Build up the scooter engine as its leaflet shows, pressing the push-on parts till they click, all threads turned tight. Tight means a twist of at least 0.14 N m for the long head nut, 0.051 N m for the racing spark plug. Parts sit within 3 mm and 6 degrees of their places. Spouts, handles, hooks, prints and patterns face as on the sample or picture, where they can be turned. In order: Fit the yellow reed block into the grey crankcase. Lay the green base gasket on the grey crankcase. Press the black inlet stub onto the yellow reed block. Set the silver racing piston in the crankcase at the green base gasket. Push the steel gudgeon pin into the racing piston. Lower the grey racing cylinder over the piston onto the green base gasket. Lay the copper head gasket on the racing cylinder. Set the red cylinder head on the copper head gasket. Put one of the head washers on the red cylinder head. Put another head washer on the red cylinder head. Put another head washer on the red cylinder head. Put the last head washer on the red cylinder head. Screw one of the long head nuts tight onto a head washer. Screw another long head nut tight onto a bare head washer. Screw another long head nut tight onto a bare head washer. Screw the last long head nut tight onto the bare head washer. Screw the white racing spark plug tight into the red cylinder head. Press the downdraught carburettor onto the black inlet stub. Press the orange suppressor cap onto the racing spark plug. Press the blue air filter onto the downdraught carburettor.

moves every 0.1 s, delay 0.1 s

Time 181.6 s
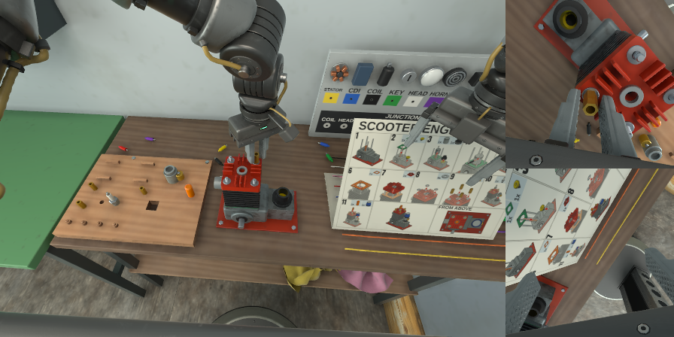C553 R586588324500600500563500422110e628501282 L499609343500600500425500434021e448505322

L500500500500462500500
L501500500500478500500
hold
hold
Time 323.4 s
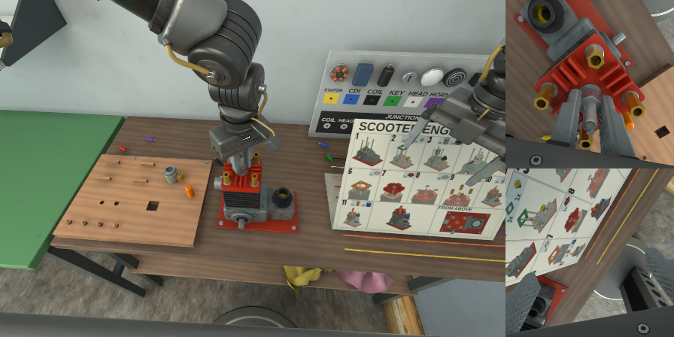C553 R586589324500600500563500422110e628501282 L490609335500600500409500458019e443500319

L500500499500521500500
hold
L500500500500501500500
hold
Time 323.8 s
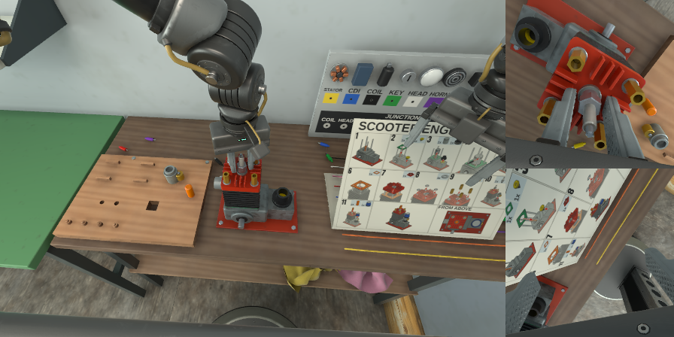C553 R586588324500600500563500422110e628501282 L490609335500600500403500476029e443499319

hold
hold
hold
L500500499500477500500
L500500500500453500500
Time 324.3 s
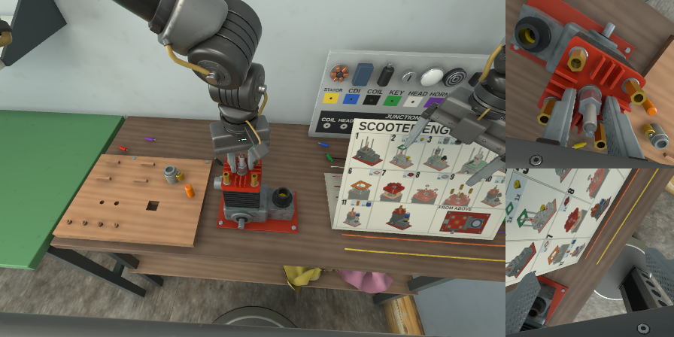C553 R586588324500600500563500422110e628501282 L490609335500600500403500475029e443500319

L500500500500441500500
L500500500500441500500
L500500500500441500500
L500500500501440500500e494508505
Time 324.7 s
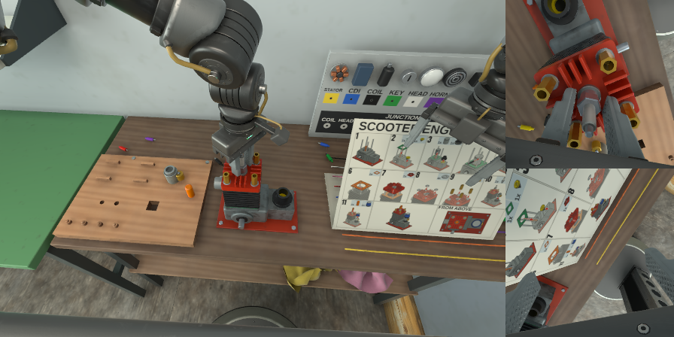C553 R586588324500600500563500422110e628501282 L491609335500600500451500413029e440504322

L500500500501441500500
L500500499500441500500
L499500500500441500500
L499500500500441500500e495508505
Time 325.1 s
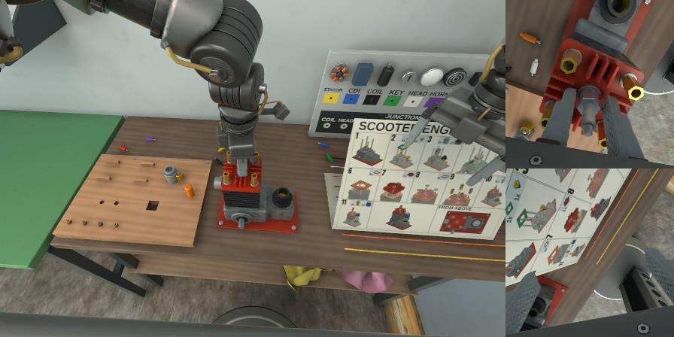C553 R586588324500600500563500422110e628501282 L490609335500600500532500405029e437508324

L500500500500441500500
L500500500500440500500
L500500500500441500500e496509504
L500500500500441500500
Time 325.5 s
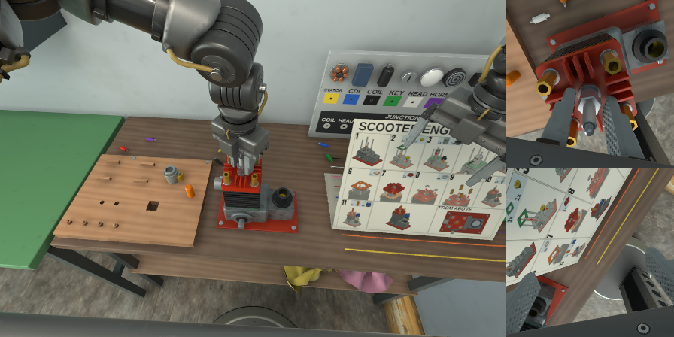C553 R586589324500600500563500422110e628501282 L490609335500600500592500460029e435512326

L500500500500441500500
L500500500500440500500
L499500500500440500500e498507503
L500500500500441500500
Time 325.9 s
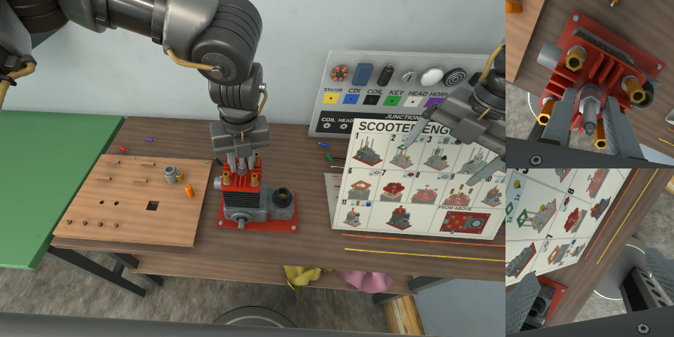C553 R586588324500600500563500422110e628501282 L490609335500600500591500542029e434516328

L500500499500441500500
L500500499500441500500
L500500500500441500500e501498499
L500500500500440500500
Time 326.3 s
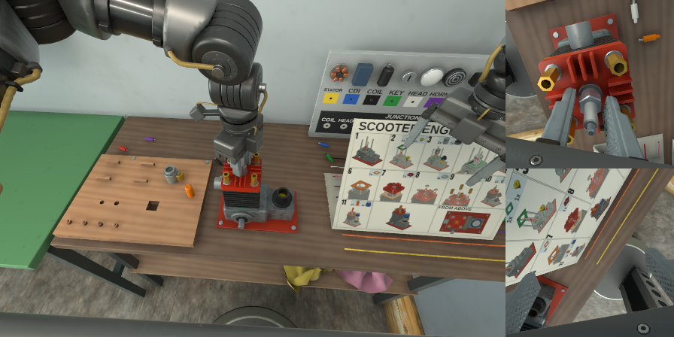C553 R586589324500600500563500422110e628501282 L491609335500600500531500595029e433518329

L500499500500440500500e500500500
L500500499499442500500e500500500
L500500500500449500500e501494498
L500500500500460500500
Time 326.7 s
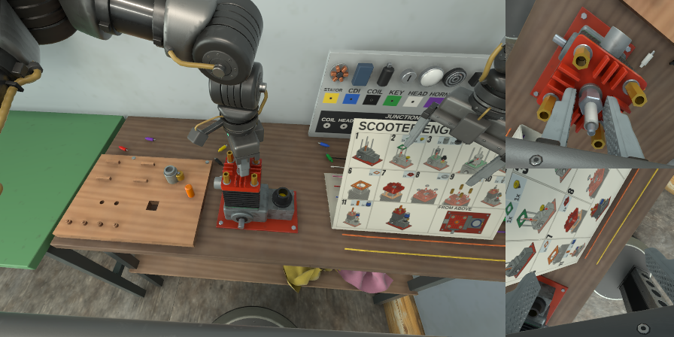C553 R586588324500600500563500422110e628501282 L490609335500600500451500587029e434517329

L500500500500477500500
hold
hold
L499500500500500500479
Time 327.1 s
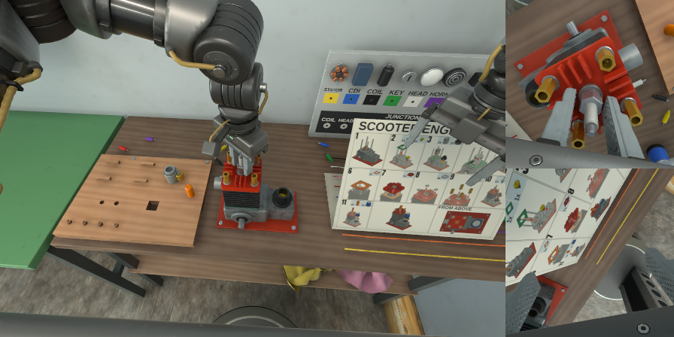C553 R586588324500600500563500422110e628501282 L491609335500600500429500570029e433518329

hold
hold
hold
hold
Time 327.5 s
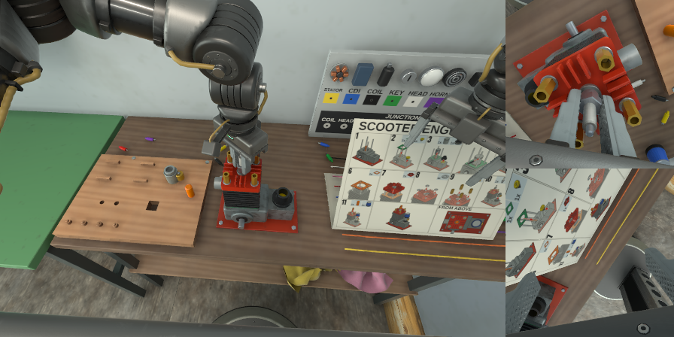C553 R586588324500600500563500422110e628501282 L490609335500600500429500570019e433518329

hold
L500500499500524500500
L500500499500547500500e504490496
L500500499500558500500
L500500499500559500500
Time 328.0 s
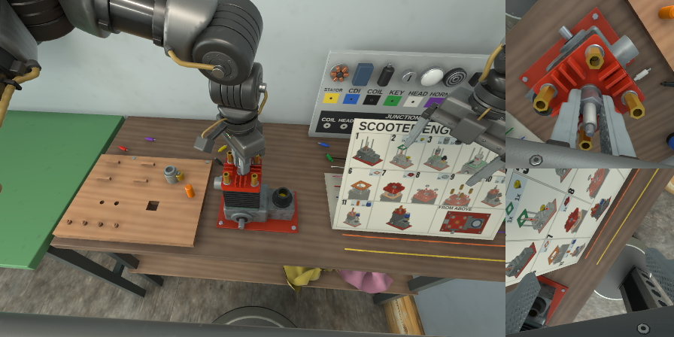C553 R586589324500600500563500422110e628501282 L490609335500600500463500593019e434515328

L500500499500560500500
L500500499500559500500e504489495
L500500499500560500500
L500500499500560500500
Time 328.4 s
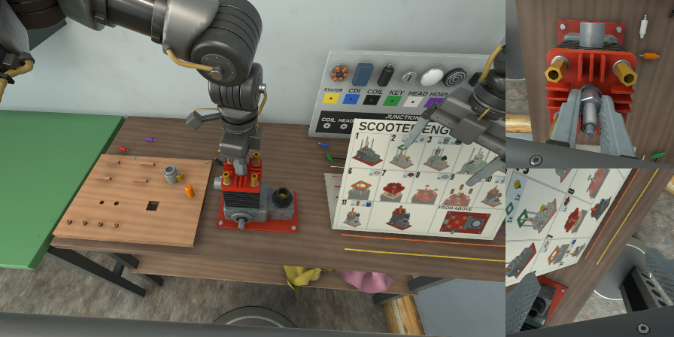C553 R586589324500600500563500422110e628501282 L490609335500600500543500590019e436511326

L500500499500560500500e505490495
L500500499500560500500
L500500499500559500500
L500500499500560500500
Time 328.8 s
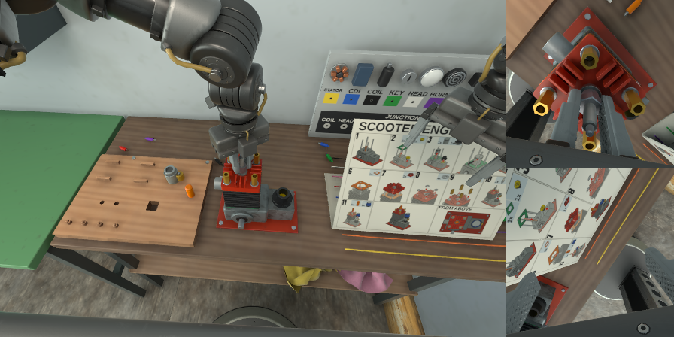C553 R586589324500600500563500422110e628501282 L490609335500600500596500529019e437508324

L500500499500560500500e506490494
L500500499500560500500
L500500499500560500500
L500500499500561500500e507490493
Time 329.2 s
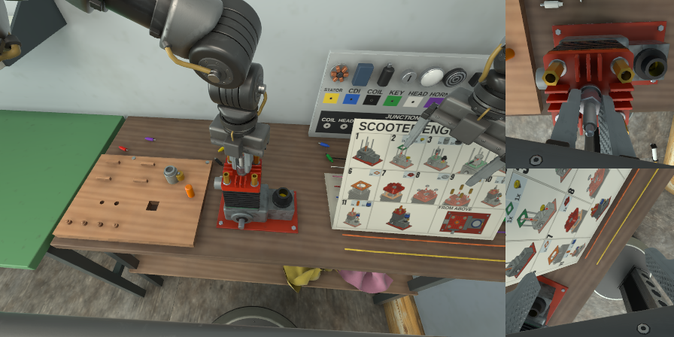C553 R586589324500600500563500422110e628501282 L490609335500600500586500449019e439504322

L500500499500560500500
L500500499500556500500
L500500499500538500500
L500500499500519499500
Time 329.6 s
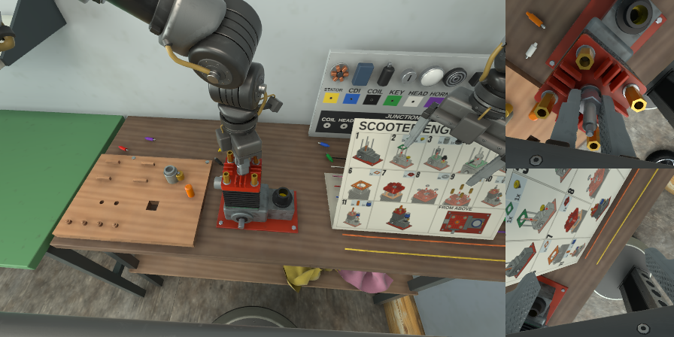C553 R586588324500600500563500422110e628501282 L490609335499600500523500403019e442501320

hold
hold
hold
L500500499500523499500
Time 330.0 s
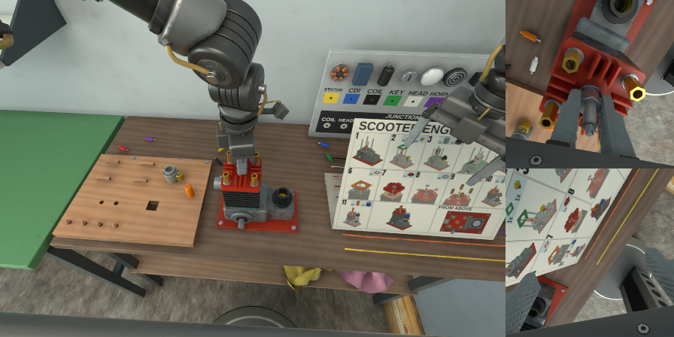C553 R586588324500600500563500422110e628501282 L490609335500600500514500401019e442500319

L500500499500546499500e500500500
L500500499500559500500
L500500499500559500500e499501501
L500500499500561500500
